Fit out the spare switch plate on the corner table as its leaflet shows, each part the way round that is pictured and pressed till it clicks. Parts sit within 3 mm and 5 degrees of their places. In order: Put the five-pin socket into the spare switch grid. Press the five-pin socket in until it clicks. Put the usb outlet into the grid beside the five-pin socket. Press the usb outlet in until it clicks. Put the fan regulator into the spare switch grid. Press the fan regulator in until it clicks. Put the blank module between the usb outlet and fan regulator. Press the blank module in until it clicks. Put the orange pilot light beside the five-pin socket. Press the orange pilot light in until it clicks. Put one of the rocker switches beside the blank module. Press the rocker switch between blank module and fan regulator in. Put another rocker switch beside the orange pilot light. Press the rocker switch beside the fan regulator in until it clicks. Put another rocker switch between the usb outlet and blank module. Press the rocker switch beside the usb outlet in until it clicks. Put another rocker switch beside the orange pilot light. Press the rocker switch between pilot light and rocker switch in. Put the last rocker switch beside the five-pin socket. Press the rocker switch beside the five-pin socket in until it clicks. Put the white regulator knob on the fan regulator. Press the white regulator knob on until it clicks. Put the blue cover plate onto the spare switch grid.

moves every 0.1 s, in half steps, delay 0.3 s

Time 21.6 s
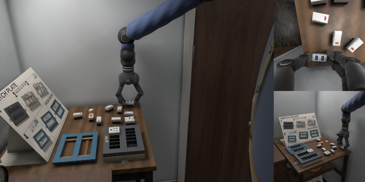C522 R487632540500600499400500505040t500468676i515531678m485531678e577490515

R504476385498492501500
R506490384497492499500e500500500
R506494384497492499500t500505499i500497500m500496499e491502499
R505494380497492499500t500503499i500498500m500497499e487502499
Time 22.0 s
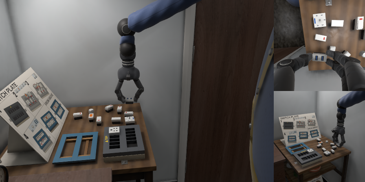C522 R488621522499600501400499502039t500469676i515530678m485531678e584484516

R506496377500494500500i500499499e487506499
R507496379500494500500t500502500i500499500m500498500e480510497
R507496381497492499500e475510497
R505496393497492499500t500505499i500497500m500496499e471506496
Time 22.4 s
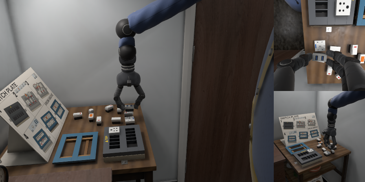C522 R489620498499600500400499496040t500468677i515530678m485531678e584483516

R505498403498494501500i500497499e473508496
R503496426498496501500t500504499
R504498449t500503499i500498499m500497499
R502496473
